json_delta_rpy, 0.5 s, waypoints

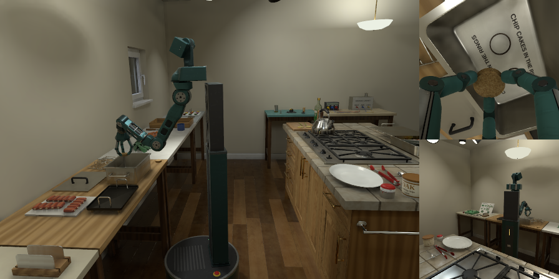R 489 -144 149, 0 -1 -100, -36 93 -1, 40, tips 0 -28 152, 25 14 151, -25 14 151. Base. Camera 114 1749 685, -11 -96 -24, -99 12 -3

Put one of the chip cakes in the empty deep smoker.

{"arm": {"position": {"x": -21.6, "y": 96.3, "z": -5.7}, "rotation": {"roll": 0.6, "pitch": 0.2, "yaw": 22.7}, "grip": 0.17, "thumb": {"thumb_x": 0.0, "thumb_y": 8.0, "thumb_z": -2.3}, "index": {"index_x": -10.9, "index_y": -6.4, "index_z": -4.2}, "middle": {"middle_x": 10.9, "middle_y": -6.4, "middle_z": -4.2}}, "base": {"forward": 0.1, "left": 0.0, "turn_left": 0.0}}
